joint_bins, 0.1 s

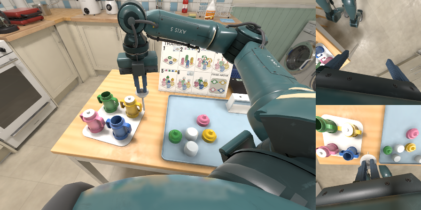R joints 94 44 -79 107 -83 103 88, 430 -181 254, -1 -1 -100, -42 -91 1, 11. L joints 22 109 13 124 -54 108 -142, 262 361 372, 0 0 -100, 0 100 0, 110. Torso joints 350. Base. Head -32 45. Camera 98 -43 530, 60 -37 -71, -53 -85 0

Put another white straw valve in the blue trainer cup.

130 111 124 115 126 125 124 1 128 128 128 128 129 128 128 255 127 128 128 128 128 128
